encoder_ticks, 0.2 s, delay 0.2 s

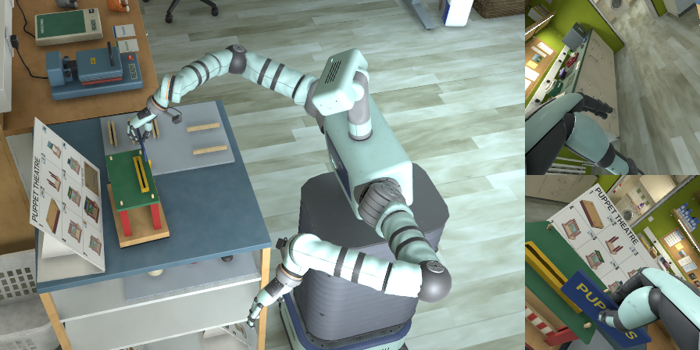R joints 101 65 -68 84 95 -83 65, 676 -239 239, 8 -5 -100, 100 5 8, 1, tips 13 31 104, 17 44 106, 4 45 105. L joints 130 113 -109 127 -132 86 -138, 462 402 203, 0 0 -100, -91 -42 0, 81, tips 13 10 103, 18 -89 104, 3 -90 105. Torso joints 167. Base. Camera 721 1164 1525, -20 -66 -72, -96 27 3
3203,2793,1275,3000,3129,1108,2785,1,13,31,104,17,44,106,4,45,105,3532,3334,811,3497,544,3030,483,81,13,10,103,18,-89,104,3,-90,105,167,0,0,2048

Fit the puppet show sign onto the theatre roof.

3239,2663,1255,2950,3075,1085,2868,0,14,43,100,17,37,104,4,43,103,3533,3334,812,3498,544,3031,483,81,13,10,103,18,-89,104,3,-90,105,167,0,0,2048
